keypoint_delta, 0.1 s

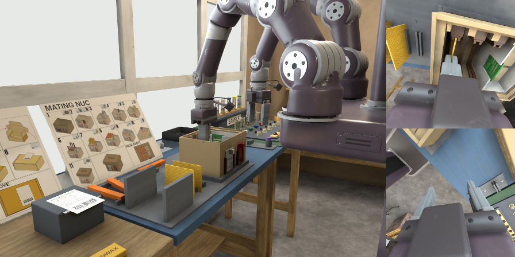R 257 224 1168, 0 100 0, -47 0 88, 70. L 37 267 985, 0 100 -1, 53 0 85, 2. Base. Camera 379, 0 21 98, 100 1 0

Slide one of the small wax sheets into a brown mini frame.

R500500500 L500500500505500509494500492 B500500500
